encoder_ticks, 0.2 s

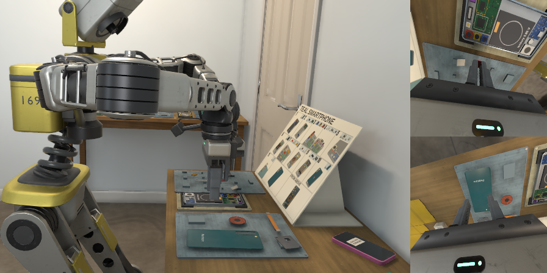R joints 100 58 -103 121 -88 83 -121, 374 -218 128, 0 0 -100, -6 100 0, 40. L joints 98 27 -116 100 -87 67 -15, 430 100 50, 0 0 -100, -100 -8 0, 6. Torso joints 393. Base. Camera 308 -992 423, 5 97 -22, 100 -4 5
3187,2703,874,3425,1047,2995,676,40,3158,2357,730,3181,1063,2811,1873,6,393,0,0,2048

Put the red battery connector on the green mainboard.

3188,2703,875,3425,1049,2996,675,40,3148,2267,736,3127,1080,2806,1896,5,392,0,0,2048
